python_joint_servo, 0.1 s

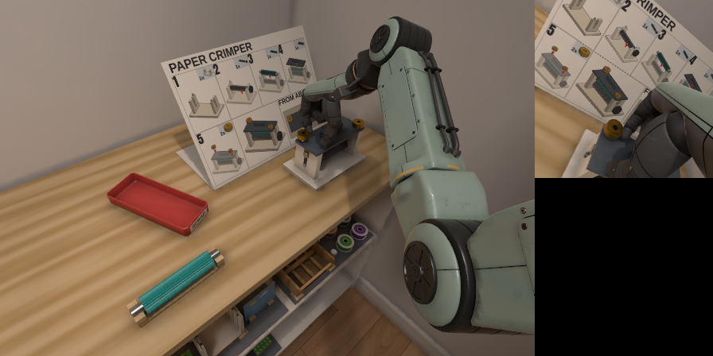R joints 6 18 94 21 -81 -33, 669 27 124, 0 0 -100, 87 49 0, 20, tips 20 28 148, 20 82 150, 8 53 89, -14 48 80. Torso joints 740. Base. Camera 122 191 513, 72 -7 -69, -7 -100 2
arm.servo_j([0.103, 0.317, 1.637, 0.360, -1.411, -0.570])
arm.gripper.move(0.020)
arm.move_thumb(0.020, 0.028, 0.148)
arm.move_index(0.020, 0.082, 0.150)
arm.move_middle(0.008, 0.053, 0.089)
arm.move_ring(-0.014, 0.048, 0.080)
torso.move(0.740)
base.move(0.000, 0.000, 0.000)

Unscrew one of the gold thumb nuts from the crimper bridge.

arm.servo_j([0.065, 0.321, 1.632, 0.340, -1.396, -0.540])
arm.gripper.move(0.023)
arm.move_index(0.019, 0.086, 0.150)
